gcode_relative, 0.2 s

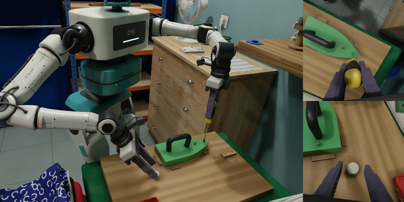R 441 -209 768, 47 40 -79, 65 -76 0, 51. L 523 65 915, 0 0 -100, -7 100 0, 29. Base. Camera 762 -738 1395, -48 73 -49, 81 58 7

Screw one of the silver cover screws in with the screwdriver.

T2 G91 G1 X0.8 Y-0.1 Z3.3 A0.0 B0.0 C17.2 S0.0
